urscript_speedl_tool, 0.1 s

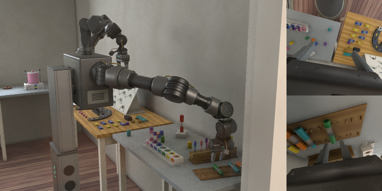R 350 659 1521, -9 91 40, -98 0 -21, 33. L -138 313 2130, 0 100 0, -45 0 90, 110. Base. Camera 734, 0 21 98, 100 2 0

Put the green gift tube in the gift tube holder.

speedl(in_tool([0.024, -0.014, 0.033, -0.04, 0.06, -0.06]), a=5) # right
rq_move(179) # right
speedl(in_tool([0.000, 0.000, 0.000, 0.00, 0.00, 0.00]), a=5) # left
rq_move(0) # left
set_base([0.000, 0.000, 0.00])
